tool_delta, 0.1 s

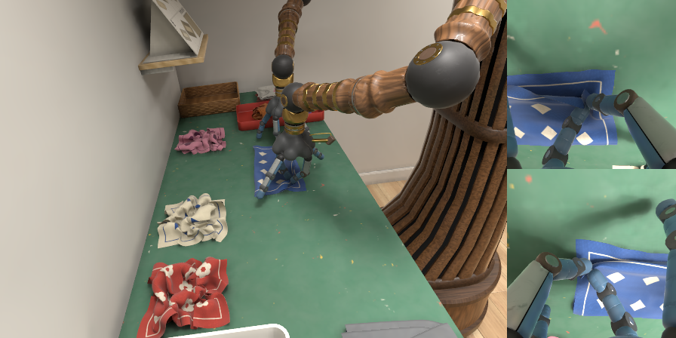R 56 614 1188, -5 100 -8, -54 -10 -83, 0, tips 0 -13 176, 116 0 177, 0 6 172, -116 0 177. L 64 614 913, -7 100 7, 67 10 -73, 0, tips 0 4 175, 146 0 158, 1 -16 175, -146 0 158. Base. Camera 644, -5 52 85, 99 10 0

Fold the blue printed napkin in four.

R503496502502500500500t500513491i500500500m500485490r500500500 L503503503499500500501t500497498i500500500m499509495r500500500 B500500500
